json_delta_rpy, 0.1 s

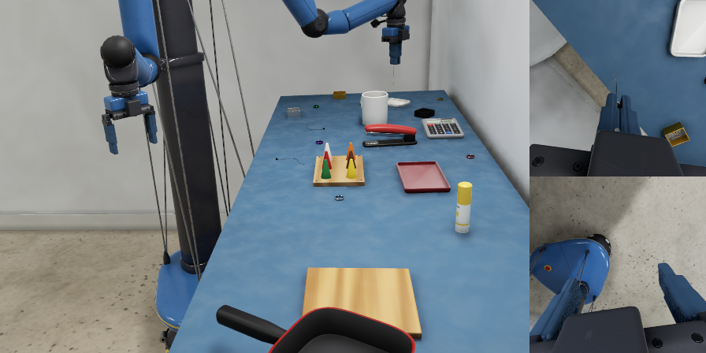R 331 -389 968, 0 0 -100, 0 -100 0, 94. L 240 695 985, 0 0 -100, -4 -100 0, 4. Base. Camera 1563 -890 1370, -75 54 -37, 61 79 -7

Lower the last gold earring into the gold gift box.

{"left": {"position": {"x": -7.5, "y": -9.9, "z": 5.2}, "rotation": {"roll": 0.6, "pitch": 0.0, "yaw": 1.7}, "grip": 0.00}}
